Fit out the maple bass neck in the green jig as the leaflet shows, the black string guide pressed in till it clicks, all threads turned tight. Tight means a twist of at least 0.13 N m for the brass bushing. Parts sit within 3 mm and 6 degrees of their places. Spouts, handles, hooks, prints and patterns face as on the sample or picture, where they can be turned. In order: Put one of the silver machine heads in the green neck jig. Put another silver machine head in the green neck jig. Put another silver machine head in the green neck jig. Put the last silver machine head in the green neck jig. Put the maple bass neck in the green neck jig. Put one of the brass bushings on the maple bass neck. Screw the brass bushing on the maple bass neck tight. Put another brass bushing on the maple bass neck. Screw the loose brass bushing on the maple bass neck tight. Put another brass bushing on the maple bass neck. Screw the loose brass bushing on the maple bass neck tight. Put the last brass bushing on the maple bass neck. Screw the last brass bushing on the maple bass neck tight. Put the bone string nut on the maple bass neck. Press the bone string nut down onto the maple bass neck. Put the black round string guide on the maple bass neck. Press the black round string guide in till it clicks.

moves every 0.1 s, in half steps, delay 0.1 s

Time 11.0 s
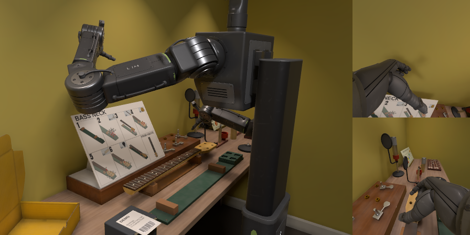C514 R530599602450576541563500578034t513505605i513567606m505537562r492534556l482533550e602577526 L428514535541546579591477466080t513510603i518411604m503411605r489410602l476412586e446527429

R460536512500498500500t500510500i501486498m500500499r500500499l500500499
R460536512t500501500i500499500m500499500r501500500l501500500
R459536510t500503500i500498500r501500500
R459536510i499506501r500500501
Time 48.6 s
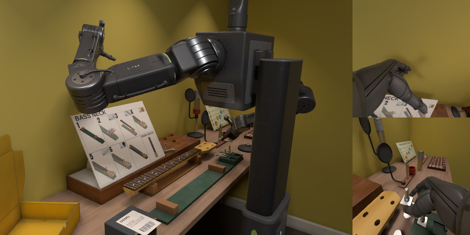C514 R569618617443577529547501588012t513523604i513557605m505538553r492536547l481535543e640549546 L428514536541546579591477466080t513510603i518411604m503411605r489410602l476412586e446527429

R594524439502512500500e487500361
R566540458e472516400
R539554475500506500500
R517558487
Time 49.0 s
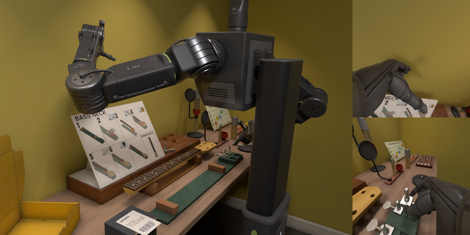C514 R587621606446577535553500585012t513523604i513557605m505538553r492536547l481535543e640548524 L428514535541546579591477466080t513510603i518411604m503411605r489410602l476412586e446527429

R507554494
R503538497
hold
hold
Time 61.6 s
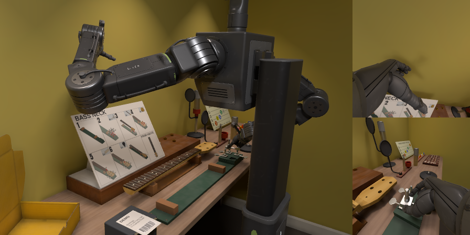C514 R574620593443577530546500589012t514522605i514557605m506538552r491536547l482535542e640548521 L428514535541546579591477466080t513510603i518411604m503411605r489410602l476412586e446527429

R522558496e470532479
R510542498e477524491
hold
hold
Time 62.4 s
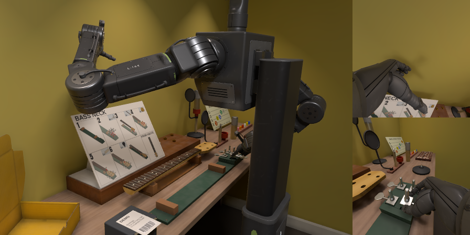C514 R581630592446577535554500584012t514522605i514557605m506538552r491536547l482535542e634553516 L428514535541546579591477466080t513510603i518411604m503411605r489410602l476412586e446527429

hold
R502500501
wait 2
R502502500500502500500
R502506500500502498500
R500508500501502496500
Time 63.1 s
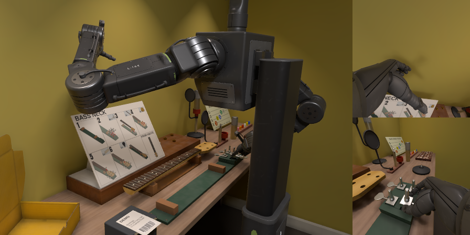C514 R581630592446577535554500584012t515522605i514557605m506538552r491536547l482535542e634553516 L428514535541546579591477466080t513510603i518411604m503411605r489410602l476412586e446527429

R500510500500502494500
R500512500
R500512498
R500512498
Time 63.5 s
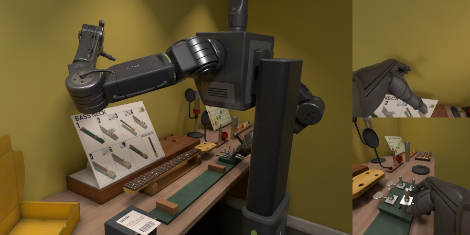C514 R581632592448578536555498583012t515522605i514557605m506538552r491536547l482535542e633554516 L428514535541546579591477466080t513510603i518411604m503411605r489410602l476412586e446527429

R502512500
R502510500
hold
hold
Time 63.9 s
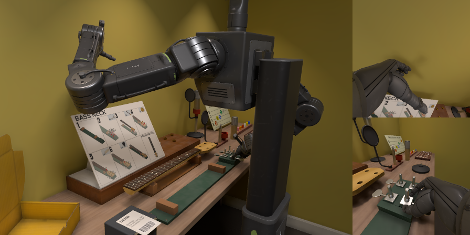C514 R581634592449578536555498583012t515522605i514557605m506538552r491536547l482535542e632555516 L428514535541546579591477466080t513510603i518411604m503411605r489410602l476412586e446527429

hold
hold
Rt500510498i500490498
Rt499500500i500499500
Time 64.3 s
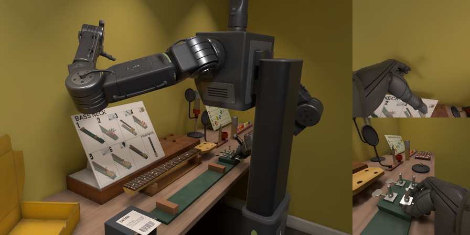C514 R581634592449578536555498583012t515522605i514557605m506538552r491536547l482535542e632555516 L428514535541546579591477466080t513510603i518411604m503411605r489410602l476412586e446527429

Rt500499500i500501500
Rt500498500i501501500
Rt500498500i501502500
Rt500497500i501502500
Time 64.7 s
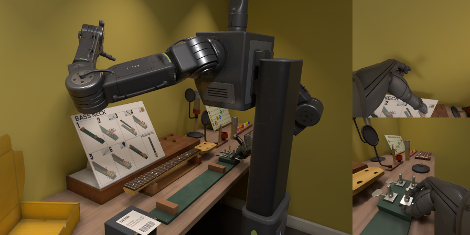C514 R581634592449578536555498583015t515521605i514559606m506538552r491536547l482535542e632555516 L428514535541546579591477466080t513510603i518411604m503411605r489410602l476412586e446527429

Rt499495500i500503500
Ri500501500
Rt499496500
Rt499497500
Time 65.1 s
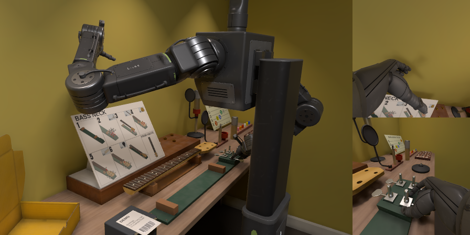C514 R581634592449578536555498583020t516518605i514562606m506538552r491536547l482535542e632555516 L428514535541546579591477466080t513510603i518411604m503411605r489410602l476412586e446527429

Rt499497500
R502496500
hold
hold
Rt499500500i499501500m500499504r500500502l500499501
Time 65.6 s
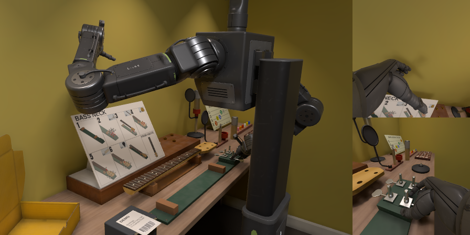C514 R581634592449578536555498583023t515514605i515562606m506538552r491536547l482535542e632555516 L428514535541546579591477466080t513510603i518411604m503411605r489410602l476412586e446527429

Rt499501500m500498506r500498505l500498504
Rt498501500m500498506r500497505l500499503
Ri499501500m500500505r500498505l501499505
Rm500501504r500501503
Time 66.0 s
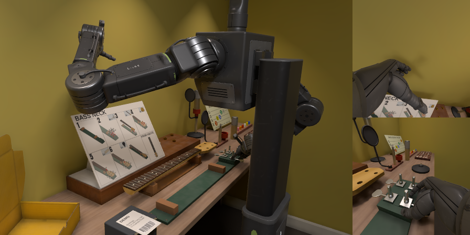C514 R581634592449578536555498583021t514515605i514562606m506536558r491534551l481533545e632555516 L428514535541546579591477466080t513510603i518411604m503411605r489410602l476412586e446527429

Rr500500502l501500503 Lm500501500
Rr500500502 Li498500500m500513500r500507501l500501501
Rl500500501 Li497500500m500540488r500532497l501517506
Rl500500501 Li496500500m501546471r501553476l505544499
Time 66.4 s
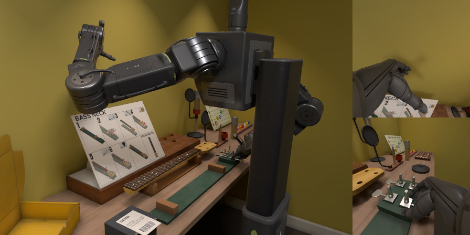C514 R581634592449578536555498583022t513515605i513563606m506537562r491534555l482533549e632555516 L428514535541546579591477466080t513510603i517411604m503419605r489415603l476413586e446527429

Li497500500m502535461r502546460l506553476
Lm502515469r501523459l504535460
hold
Lr500500493l500500485
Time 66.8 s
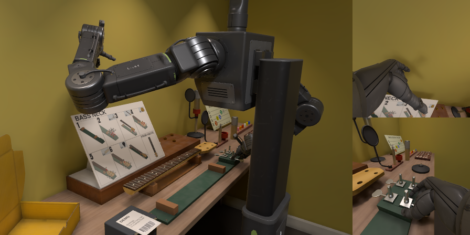C514 R581634592449578536555498583022t513515605i513563606m506537562r491534555l482533550e632555516 L428514535541546579591477466061t513510603i513411604m505463565r491467561l482469559e446527429

Lr501500498l501500498
R500490500 L507508496499500502500t500495501i500504501r500500498l500500498
R500472500 L513522488497502503500
R494450500498492500500e534468518 L524548479494504508500t500495501i500505501
R482432501498482499500m500500501e549454537 L535576466488508511500t500494501i500506501l500500499
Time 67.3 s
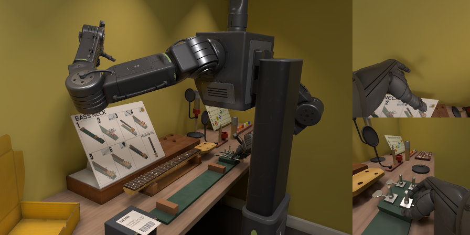C514 R581633592449578536555498583022t513515605i513563606m506537562r491534555l482533550e632555516 L428514535541546579591478466057t513508604i513414605m505463563r492467557l482468552e447527428

R467430498495468497500t500495500i500505500 L544600456484510517500t500498500i500502500
R452438498497458497500t500489500i500511500 L553616449482512519500
R446452497497452495500t500489500i500512500 L559624448480512520500
R442464498499450494500t500492500 L558628446480512520500i499499500
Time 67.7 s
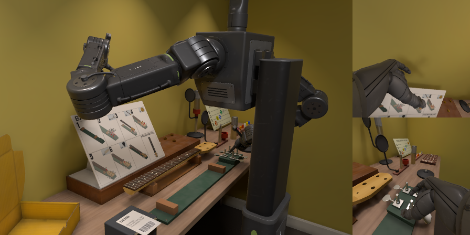C514 R576623592446580528544499590029t513511605i513568606m506537563r491534555l482533550e640548523 L434528529540554574591482464050t513503605i513418605m505463563r491467556l482468550e451529419

R439474497499448494500 L558628446480512520500
R439480497499448494500e519474605 L558628446478512520500
R439482497499448494500 L560630445478514520500
R439486497500448494500 L560630445478514520500
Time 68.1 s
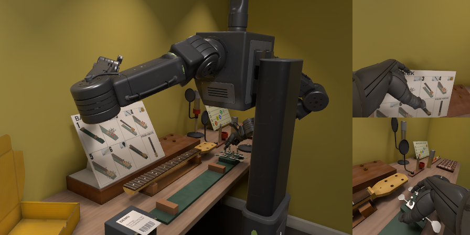C514 R567618591444582512519499598041t513503605i513576606m506537563r491534555l482533550e644543536 L442548521538565566591488460051t513503604i512417605m505463563r491467556l482468550e457529408

R437488498500448494500 L560630445478514520500
R435490498500448494500 L560630445480512520500
R435492498500448492500 L560630445480512520500
R435494498500448494500e469478621 L558630446480512520500
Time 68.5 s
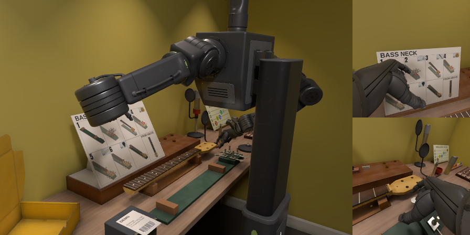C514 R557616590445584497492498600041t513503605i513576606m506537563r491534555l482533550e644541552 L451569512534576555589493455050t513503604i512417605m505463563r491467556l482468550e463529402

R437496498502446493500 L559630448478512520500
R437498498502446493500 L559632450480512520500e532536490
R437498498502448493500 L557628456482512519500
R437500496502448493500 L550620469486510516500
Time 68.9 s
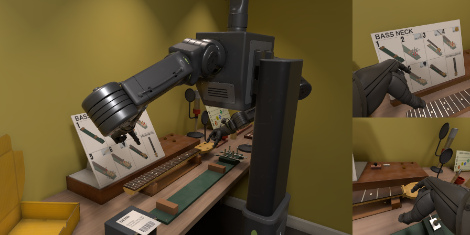C514 R547616590451586483465498594041t513503605i513576606m506537563r491534555l482533550e639538570 L459589504529584545587497450050t513503604i512417605m505463563r491467556l482468550e468533399

R437500496502448493500 L544608485488506511500
R437500496504448493500 L537600499492504508500
R437502498504448493500 L532588510
R437502498504448493500 L525574516497502503500
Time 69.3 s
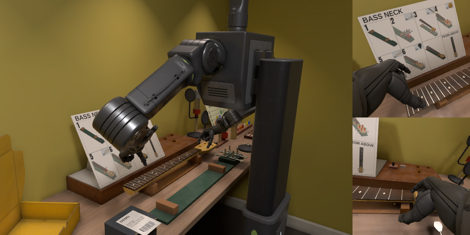C514 R537616588460587472441499581041t513503605i513576606m506537563r491534555l482533550e630536585 L466607500524589538584500446050t513503604i512417605m505463563r491467556l482468550e473542400

R442502498503450495500 L517554516
R446502497503454495500 L511532510
R456500499503464497500
hold
